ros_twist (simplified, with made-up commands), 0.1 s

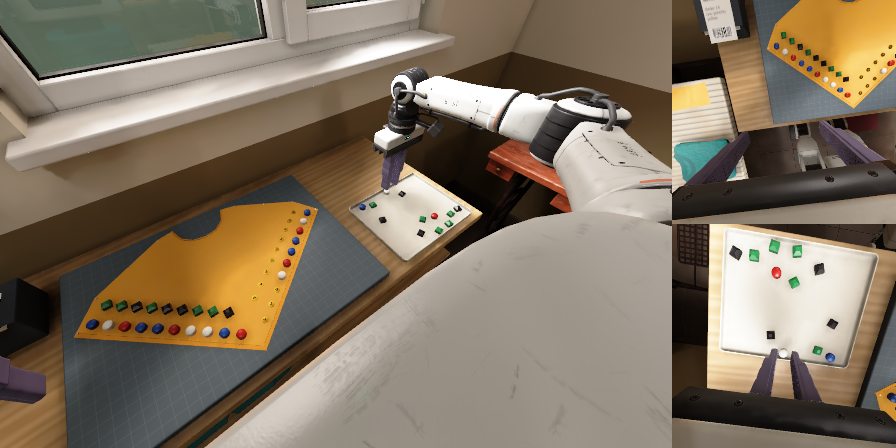R 490 -512 850, 0 0 -100, 0 100 0, 25. L 340 230 1040, 0 0 -100, 0 -100 0, 128. Base. Camera 132 -47 1323, 52 -39 -76, -60 -80 0

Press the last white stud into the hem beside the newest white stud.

right_twist: {linear: {x: -0.004, y: 0.002, z: -0.085}, angular: {x: 0.00, y: 0.00, z: 0.00}}
right_gripper: {position: 0.028}
left_twist: {linear: {x: 0.000, y: 0.000, z: 0.000}, angular: {x: 0.00, y: 0.00, z: 0.00}}
left_gripper: {position: 0.128}
cmd_vel: {linear: {x: 0.000, y: 0.000}, angular: {z: 0.00}}
